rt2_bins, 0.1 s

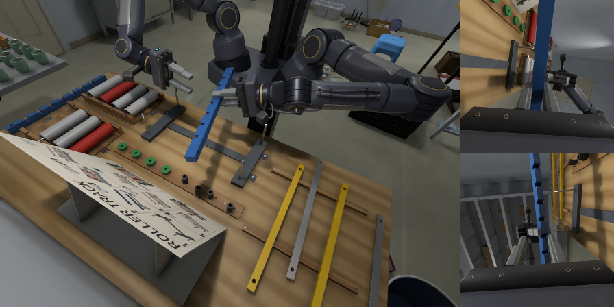R 451 -82 1012, 2 99 -11, 0 -11 -99, 37. L 434 10 987, 28 -92 -29, 9 -27 96, 18. Camera 878 279 1372, -57 -27 -77, -50 86 7

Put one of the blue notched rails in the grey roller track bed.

0 129 132 127 133 128 129 168 126 128 131 118 126 118 255
